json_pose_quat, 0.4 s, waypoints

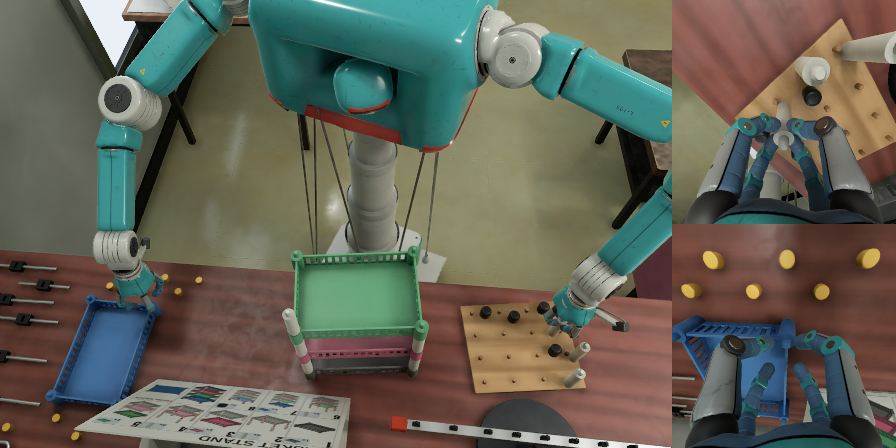R 554 -344 80, 11 -4 -99, 45 89 2, 35, tips 0 -24 123, 24 0 123, 0 25 123, -25 0 123. L 227 540 82, 0 0 -100, 86 51 0, 14, tips 0 13 122, 13 0 122, 0 -14 122, -14 0 122. Base. Camera 788 326 1168, -46 -27 -85, -42 91 -6
{"right": {"position": [0.554, -0.344, 0.080], "rotation": [0.060, 0.229, 0.972, -0.006], "gripper": 0.035, "thumb": [0.000, -0.024, 0.123], "index": [0.024, 0.000, 0.123], "middle": [0.000, 0.025, 0.123], "ring": [-0.025, 0.000, 0.123]}, "left": {"position": [0.227, 0.540, 0.082], "rotation": [0.001, 0.497, 0.868, 0.001], "gripper": 0.014, "thumb": [0.000, 0.013, 0.122], "index": [0.013, 0.000, 0.122], "middle": [0.000, -0.014, 0.122], "ring": [-0.014, 0.000, 0.122]}, "base": [0.000, 0.000, 0.000]}

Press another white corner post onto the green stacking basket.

{"right": {"position": [0.554, -0.343, 0.080], "rotation": [0.059, 0.226, 0.972, -0.005], "middle": [0.000, 0.024, 0.123], "ring": [-0.024, 0.000, 0.123]}, "left": {"position": [0.228, 0.540, 0.130], "gripper": 0.000, "thumb": [0.000, -0.018, 0.095], "index": [-0.027, 0.000, 0.080], "middle": [0.000, 0.028, 0.079], "ring": [0.027, 0.000, 0.080]}, "base": [-0.001, 0.000, 0.000]}
